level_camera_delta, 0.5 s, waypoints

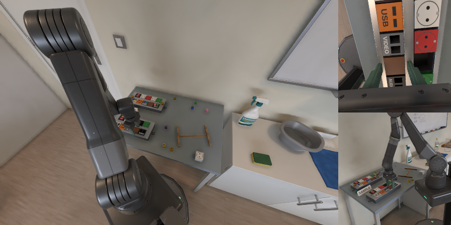R -217 685 435, 0 100 0, 31 0 95, 52. Base. Head -43 50. Camera 737, 0 76 64, 100 0 0

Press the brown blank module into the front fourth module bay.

R500498501500500500478 B500500500
